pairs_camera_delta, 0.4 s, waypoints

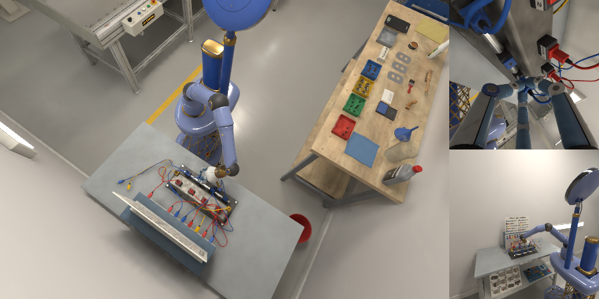R -137 163 1209, -69 26 67, -72 -25 -65, 5, tips 0 -7 144, 12 4 146, -12 4 146. Base. Camera 1315, 7 -38 -92

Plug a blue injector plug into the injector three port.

position x=+3 y=+13 z=+21 rotation rx=-1.4 ry=+1.0 rz=+1.1 grip=+10 thumb thumb_x=+0 thumb_y=+15 thumb_z=-9 index index_x=-30 index_y=-12 index_z=-22 middle middle_x=+29 middle_y=-13 middle_z=-21 | base forward=+0 left=+0 turn_left=+0.0
